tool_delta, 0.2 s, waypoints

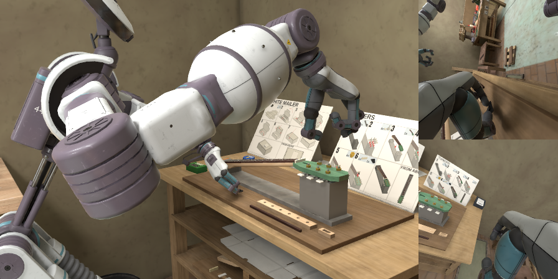R 258 221 907, -1 100 0, 95 0 32, 29, tips 24 24 134, 24 92 135, 9 54 93. L 85 529 1462, 69 73 3, -7 3 100, 5, tips 24 -39 134, 27 -74 136, 9 -54 83. Base. Camera 566, -1 23 97, 100 4 0

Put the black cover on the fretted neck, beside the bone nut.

R500500500500500500499t500501500i500500500m500500500 L495500494500500500496t500497499i500503498m500500501 B500500500
